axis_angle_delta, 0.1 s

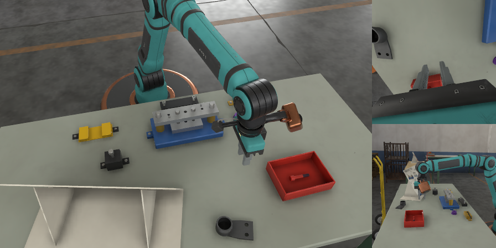R 883 69 101, 0 0 -100, -99 16 0, 28. Base. Camera 1306 -265 810, -63 23 -74, 37 93 -3

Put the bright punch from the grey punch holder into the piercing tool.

position: -3.4 -6.3 0.3; rotation: -0.88 0.46 -0.05 0.3
base: 0.0 0.0 0.0
